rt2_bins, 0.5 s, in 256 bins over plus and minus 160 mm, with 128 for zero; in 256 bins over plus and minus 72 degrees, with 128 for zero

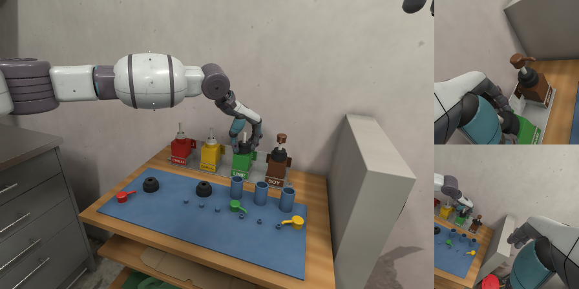R 521 -330 509, 0 0 -100, 100 0 0, 119, tips 21 -14 152, 30 130 154, 6 130 155. L 933 -35 117, 0 2 -100, -84 55 1, 41, tips 21 -26 153, 31 -87 155, 6 -87 155. Camera 255 -270 472, 80 40 -44, 46 -89 2

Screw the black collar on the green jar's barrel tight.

0 128 128 128 128 128 128 0 128 128 128 128 128 128 128 128 128 128 129 127 127 128 62 199 129 128 128 128 128 128 128 128 128
